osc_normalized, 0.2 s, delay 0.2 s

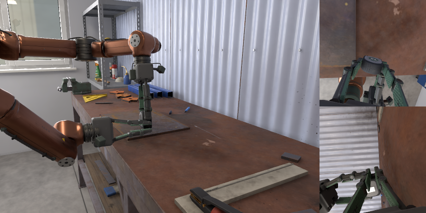R 644 346 985, 78 62 -1, 12 -17 -98, 14. L 625 396 1019, 11 -16 -98, 57 -80 19, 69. Camera 950 -401 1252, -31 92 -23, 95 32 0

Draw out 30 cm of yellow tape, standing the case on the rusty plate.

[-0.002, -0.002, -0.003, -0.001, -0.001, 0.006, 0.90, 0.000, 0.000, 0.000, 0.000, 0.000, 0.000, 0.11]
